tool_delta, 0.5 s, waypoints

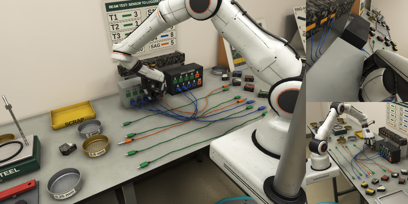R -39 492 939, -2 100 4, 94 1 33, 9, tips 20 51 176, 34 80 178, 10 82 177, -14 60 80, -31 59 73. Base. Camera 539, -4 49 87, 100 9 0

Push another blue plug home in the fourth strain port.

R506498500500501507491t506529489i497486495m499487494r500500500l501499501 B500500500
